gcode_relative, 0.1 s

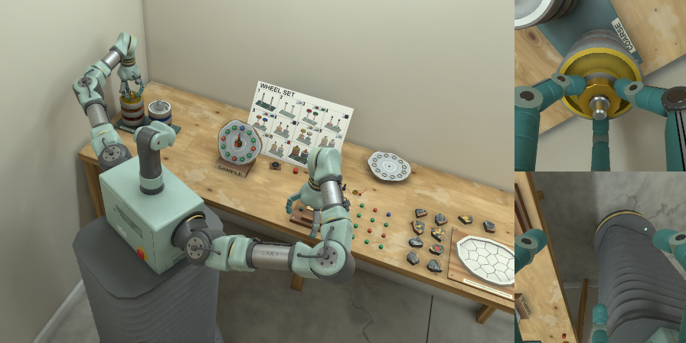R 353 -332 311, 0 1 -100, -99 17 0, 110, tips 0 -63 147, 54 31 147, -54 31 147. L 401 687 169, -1 0 -100, -94 -34 1, 34, tips 0 23 145, 22 -11 146, -24 -13 146. Base. Camera -492 -802 1409, 55 46 -70, 70 -71 10

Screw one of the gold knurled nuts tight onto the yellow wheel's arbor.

T1 G91 G1 X0.0 Y0.0 Z0.0 A0.0 B0.0 C0.0 S110.0
T2 G91 G1 X0.0 Y0.0 Z0.0 A0.0 B0.2 C-12.7 S19.6
T2 M100 (thumb) 0.0 2.5 1.6
T2 M100 (index) 1.9 -2.2 2.0
T2 M100 (middle) -2.1 -2.0 2.0
